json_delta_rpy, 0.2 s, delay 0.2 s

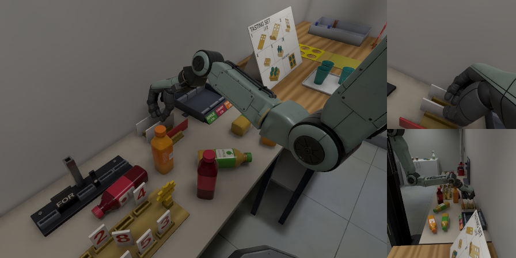R 635 72 94, 3 25 -97, 99 13 6, 12, tips 20 41 148, 30 71 149, 8 72 149, -13 49 79. Base. Camera 86 388 606, 56 -48 -68, -64 -77 2

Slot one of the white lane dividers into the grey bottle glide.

{"arm": {"position": {"x": 0.1, "y": -0.1, "z": -10.6}, "grip": 0.13}}
